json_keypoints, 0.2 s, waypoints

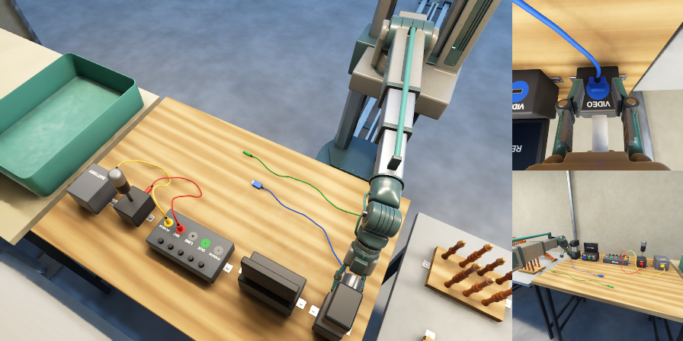R 888 138 55, 57 0 -82, 0 100 0, 37. Base. Camera 1201 61 954, -49 -28 -83, -49 87 -1
{"arm": {"points": [819.4, 138.8, 153.5, 887.9, 110.0, 55.0, 888.1, 166.9, 55.0]}, "base": [0.0, 0.0, 0.000]}

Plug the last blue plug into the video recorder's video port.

{"arm": {"points": [805.6, 136.4, 172.5, 873.5, 106.5, 74.0, 874.8, 163.4, 74.0]}}
